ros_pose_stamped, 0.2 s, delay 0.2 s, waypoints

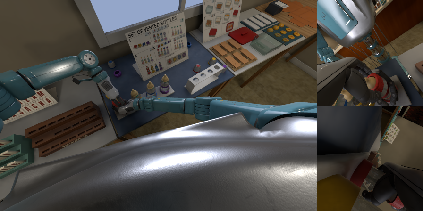R 438 155 61, 79 55 -28, -57 82 0, 14, tips 16 29 122, 21 63 123, 5 53 124. L 404 135 131, 0 -1 -100, 84 53 0, 47, tips 14 -12 124, 21 -75 126, 4 -74 125. Base. Camera 96 -15 645, 41 -10 -91, -25 -97 0
right_pose: {position: {x: 0.4384, y: 0.1553, z: 0.0614}, orientation: {x: -0.240, y: 0.762, z: 0.178, w: 0.574}}
right_gripper: {position: 0.0143}
right_thumb: {thumb_x: 0.0155, thumb_y: 0.0289, thumb_z: 0.1223}
right_index: {index_x: 0.0210, index_y: 0.0629, index_z: 0.1231}
right_middle: {middle_x: 0.0047, middle_y: 0.0535, middle_z: 0.1237}
left_pose: {position: {x: 0.4044, y: 0.1349, z: 0.1310}, orientation: {x: 0.482, y: 0.876, z: -0.004, w: 0.002}}
left_gripper: {position: 0.0470}
left_thumb: {thumb_x: 0.0145, thumb_y: -0.0124, thumb_z: 0.1241}
left_index: {index_x: 0.0206, index_y: -0.0746, index_z: 0.1257}
left_middle: {middle_x: 0.0036, middle_y: -0.0742, middle_z: 0.1254}
base: {forward: 0.0000, left: 0.0000, turn_left: 0.000}

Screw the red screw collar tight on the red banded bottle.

right_pose: {position: {x: 0.4378, y: 0.1551, z: 0.0607}, orientation: {x: -0.237, y: 0.765, z: 0.180, w: 0.572}}
right_gripper: {position: 0.0000}
right_thumb: {thumb_x: 0.0175, thumb_y: 0.0501, thumb_z: 0.1162}
right_index: {index_x: 0.0200, index_y: 0.0518, index_z: 0.1200}
right_middle: {middle_x: 0.0048, middle_y: 0.0498, middle_z: 0.1229}
left_pose: {position: {x: 0.4069, y: 0.1364, z: 0.1310}, orientation: {x: 0.817, y: 0.576, z: -0.002, w: 0.001}}
left_gripper: {position: 0.0326}
left_thumb: {thumb_x: 0.0148, thumb_y: -0.0303, thumb_z: 0.1215}
left_index: {index_x: 0.0203, index_y: -0.0617, index_z: 0.1234}
left_middle: {middle_x: 0.0041, middle_y: -0.0663, middle_z: 0.1234}
base: {forward: -0.0001, left: 0.0003, turn_left: -0.001}
